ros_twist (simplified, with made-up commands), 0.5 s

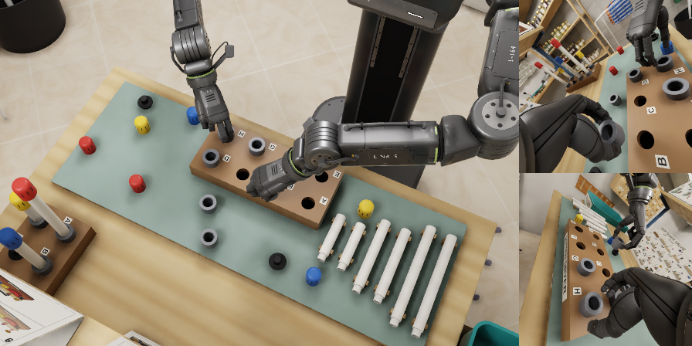R 454 -248 97, 0 0 -100, 66 75 0, 47, tips 13 9 105, 21 69 105, 5 69 105, -8 35 49, -18 34 45. L 558 -75 122, 1 0 -100, -56 83 -1, 31, tips 13 -15 105, 20 -59 106, 5 -59 106, -8 -35 48, -18 -34 43. Base. Camera 996 155 1155, -40 -23 -89, -45 89 -3

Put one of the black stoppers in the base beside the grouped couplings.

right_twist: {linear: {x: -0.014, y: -0.206, z: 0.014}, angular: {x: -0.01, y: 0.01, z: -0.49}}
right_gripper: {position: 0.035}
right_thumb: {thumb_x: 0.001, thumb_y: 0.016, thumb_z: 0.000}
right_index: {index_x: -0.002, index_y: -0.014, index_z: 0.000}
right_middle: {middle_x: 0.000, middle_y: -0.015, middle_z: 0.000}
right_ring: {ring_x: 0.000, ring_y: -0.001, ring_z: 0.007}
right_little: {little_x: 0.002, little_y: -0.001, little_z: 0.005}
left_twist: {linear: {x: -0.149, y: 0.105, z: -0.004}, angular: {x: -0.01, y: -0.01, z: -0.08}}
left_gripper: {position: 0.016}
left_thumb: {thumb_x: 0.000, thumb_y: 0.000, thumb_z: 0.000}
left_index: {index_x: 0.000, index_y: 0.000, index_z: 0.000}
left_middle: {middle_x: 0.000, middle_y: 0.000, middle_z: 0.000}
left_ring: {ring_x: 0.000, ring_y: 0.000, ring_z: 0.000}
left_little: {little_x: 0.000, little_y: 0.000, little_z: 0.000}
cmd_vel: {linear: {x: 0.000, y: 0.000}, angular: {z: 0.000}}
